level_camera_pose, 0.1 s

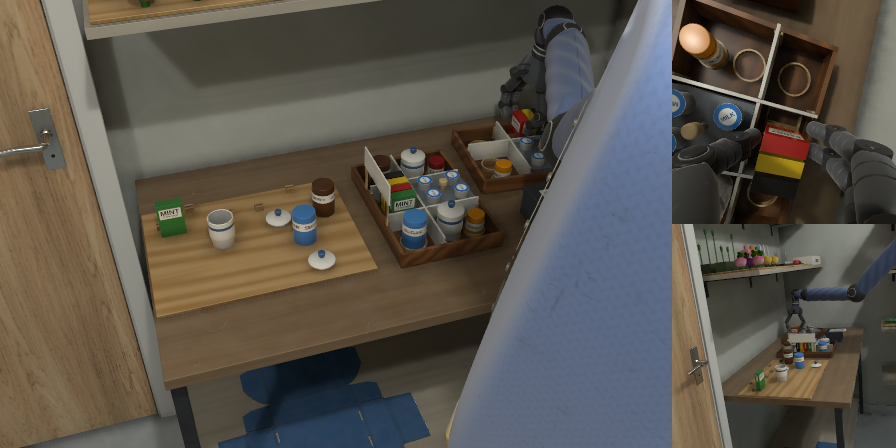R 449 937 1576, -17 99 4, -39 -10 91, 58, tips 0 -41 177, 15 38 178, -15 40 178. Base. Camera 1021, -1 63 78, 100 2 0
R612734644483599504461490591058t500500500i500500500m500500500 B500500500

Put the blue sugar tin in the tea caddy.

R612730644483599504461490591057t500500499i500501500m500499500
